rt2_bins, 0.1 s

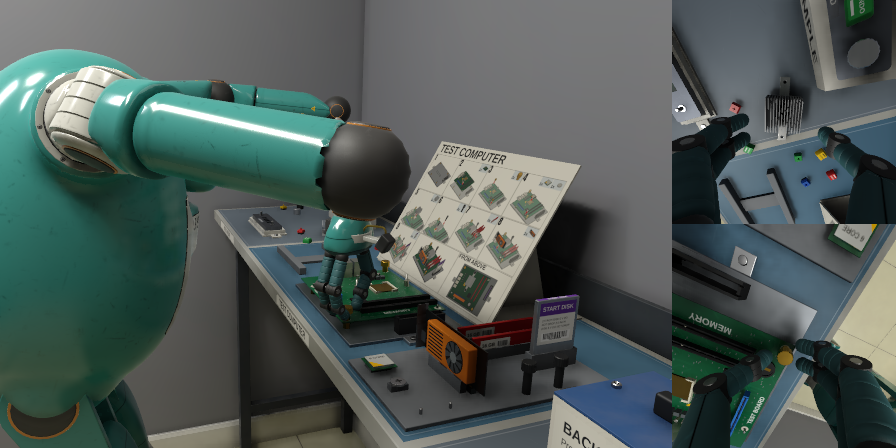R 362 -189 894, 0 0 -100, -89 -46 0, 25, tips 0 -21 145, 12 20 146, -12 20 146. L 554 397 938, -1 1 -100, 94 -33 -1, 75, tips 0 47 145, 12 -46 146, -12 -46 147. Base. Camera 45 -966 1223, 35 91 -23, 94 -35 2

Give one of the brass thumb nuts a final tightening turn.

0 128 128 128 128 128 128 221 128 128 128 128 128 128 128 128 128 128 128 128 128 128 128 102 128 128 128 128 128 128 128 128 128 128 128 128
